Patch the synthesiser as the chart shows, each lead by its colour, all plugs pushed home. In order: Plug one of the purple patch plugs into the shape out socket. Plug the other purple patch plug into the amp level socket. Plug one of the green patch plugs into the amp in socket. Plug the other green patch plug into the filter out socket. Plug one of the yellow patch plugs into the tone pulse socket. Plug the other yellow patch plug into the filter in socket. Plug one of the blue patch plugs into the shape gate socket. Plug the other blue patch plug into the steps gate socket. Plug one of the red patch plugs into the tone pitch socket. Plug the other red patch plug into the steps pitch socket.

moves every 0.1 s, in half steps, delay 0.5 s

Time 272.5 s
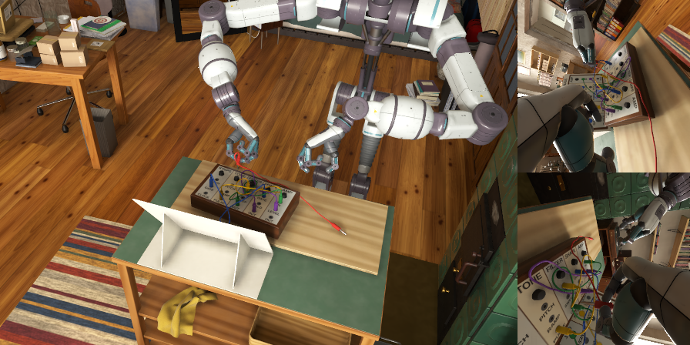C541 R494762565475563426595500468000t524543633i527569636m509556578e463695719 L565761555503587450600500506035t523480640i523404641m509446593e703715572

R493534493t503520489i501481487
R499516496
R502506500t503516492i503484491
Rt503512494i502488493m500501499
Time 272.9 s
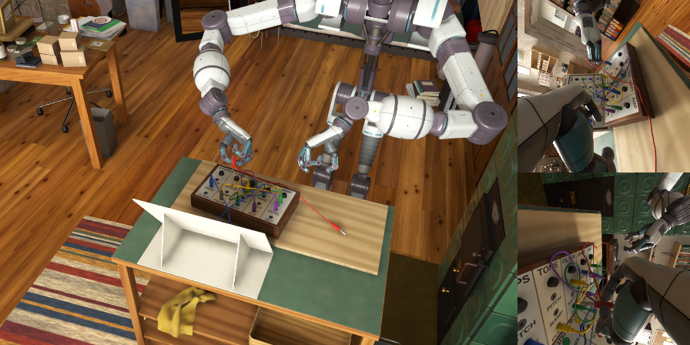C541 R490767566489555417599500486000t524543633i530569636m509556578e466707721 L565761555503587450600500506035t523480640i523404641m509446593e703715572

Rt502509496i502491495
hold
Rm500499501
hold
